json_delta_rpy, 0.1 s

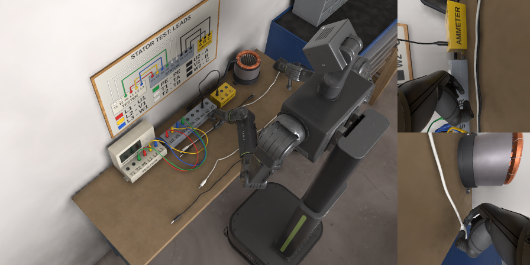R 437 -424 871, 16 -67 -73, 97 23 1, 1, tips 15 30 90, 16 50 91, 5 37 54, -8 34 49, -18 34 44. L 462 76 874, 29 63 -72, -91 41 0, 8, tips 15 -24 90, 15 -54 92, 5 -37 62, -8 -34 56, -18 -33 50. Base. Camera -181 824 2383, 37 -38 -85, -72 -70 1

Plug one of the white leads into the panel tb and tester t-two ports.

{"right": {"grip": 0.00}}
